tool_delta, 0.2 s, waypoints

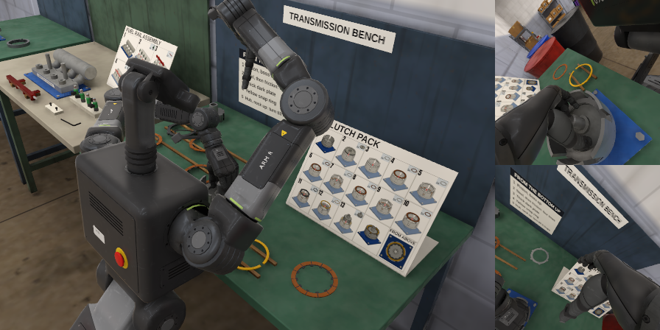R 44 441 1095, 0 100 0, 72 0 69, 96, tips 15 -12 123, 21 106 124, 4 106 125, -13 107 122, -28 104 102. L -69 784 1052, 3 100 -3, -53 4 85, 43, tips 14 -2 125, 15 -78 126, 6 -43 70, -9 -40 65, -21 -39 59. Base. Camera 1713, 1 55 84, 100 -2 0

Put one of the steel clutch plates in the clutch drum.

R500501500500500500500 L501500503500501500491t501491500i500503500m500499504r500500501l500500500 B499500500
